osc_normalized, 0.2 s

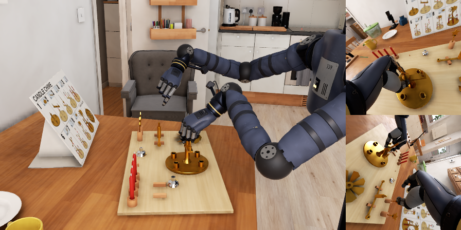R 626 -236 185, 43 3 -90, 9 99 8, 19, tips 15 23 124, 16 70 125, 7 43 75, -10 40 66, -21 39 59. L 539 -35 110, 18 -22 -96, -90 -42 -7, 8, tips 16 -30 124, 15 -62 125, 7 -44 70, -10 -41 62, -21 -39 56. Base. Camera 582 1019 592, 1 -94 -35, -100 -1 1

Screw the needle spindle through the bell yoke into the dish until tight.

[0.000, 0.000, 0.000, 0.000, 0.000, 0.000, 0.61, 0.000, 0.000, 0.000, 0.000, 0.000, 0.000, 0.000, 0.000, 0.000, 0.000, 0.000, 0.000, 0.000, 0.000, 0.000, 0.004, 0.002, -0.001, 0.002, 0.000, -0.307, 1.00, 0.000, 0.000, 0.000, 0.000, 0.000, 0.000, 0.000, -0.001, -0.011, 0.000, 0.001, -0.011, 0.001, 0.000, -0.006, 0.000, 0.000, 0.000]
